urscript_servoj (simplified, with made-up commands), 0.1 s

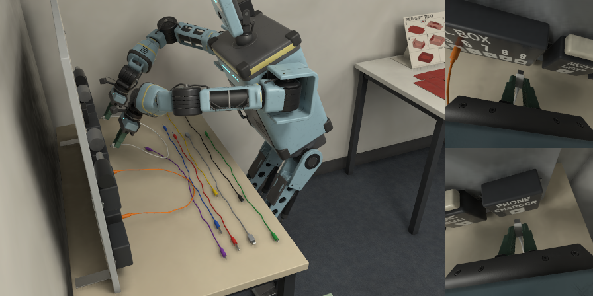R joints 129 56 -125 101 -120 43 -118, 614 -351 107, 58 1 -81, 0 -100 -1, 16. L joints 117 -7 -111 69 -116 66 -92, 611 -93 107, 57 0 -82, -1 -100 0, 16. Torso joints 428. Base. Camera 720 1458 1007, -28 -80 -53, -94 35 -3
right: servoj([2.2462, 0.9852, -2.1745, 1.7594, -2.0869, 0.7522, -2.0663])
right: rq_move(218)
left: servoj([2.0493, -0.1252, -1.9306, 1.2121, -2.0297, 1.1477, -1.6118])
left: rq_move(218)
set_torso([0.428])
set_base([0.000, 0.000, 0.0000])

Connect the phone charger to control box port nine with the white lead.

right: servoj([2.1939, 0.9535, -2.1694, 1.7049, -2.1128, 0.7142, -2.0496])
right: rq_move(255)
left: servoj([2.0066, -0.1430, -1.9484, 1.1466, -2.0488, 1.1096, -1.6292])
left: rq_move(255)
set_base([0.000, 0.000, -0.0003])
